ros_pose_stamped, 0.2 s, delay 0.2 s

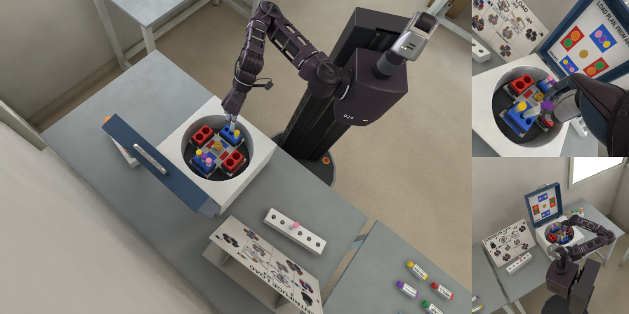R 220 -440 1049, -2 1 -100, 94 -35 -2, 15, tips 13 24 105, 21 51 105, 5 52 106, -8 36 47, -18 35 43. Base. Camera 747 -423 1932, -39 2 -92, -18 98 10
pose: {position: {x: 0.2198, y: -0.4402, z: 1.0487}, orientation: {x: -0.821, y: -0.571, z: 0.005, w: 0.010}}
gripper: {position: 0.0148}
thumb: {thumb_x: 0.0127, thumb_y: 0.0241, thumb_z: 0.1046}
index: {index_x: 0.0205, index_y: 0.0507, index_z: 0.1053}
middle: {middle_x: 0.0053, middle_y: 0.0524, middle_z: 0.1055}
ring: {ring_x: -0.0081, ring_y: 0.0359, ring_z: 0.0471}
little: {little_x: -0.0181, little_y: 0.0348, little_z: 0.0429}
base: {forward: 0.0000, left: 0.0000, turn_left: 0.000}

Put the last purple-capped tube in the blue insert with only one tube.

pose: {position: {x: 0.2216, y: -0.4384, z: 1.0440}, orientation: {x: -0.821, y: -0.571, z: 0.003, w: 0.000}}
gripper: {position: 0.0000}
thumb: {thumb_x: 0.0135, thumb_y: 0.0335, thumb_z: 0.1026}
index: {index_x: 0.0188, index_y: 0.0459, index_z: 0.1041}
middle: {middle_x: 0.0051, middle_y: 0.0472, middle_z: 0.1033}
ring: {ring_x: -0.0082, ring_y: 0.0356, ring_z: 0.0474}
little: {little_x: -0.0177, little_y: 0.0349, little_z: 0.0433}
base: {forward: -0.0001, left: 0.0000, turn_left: 0.000}
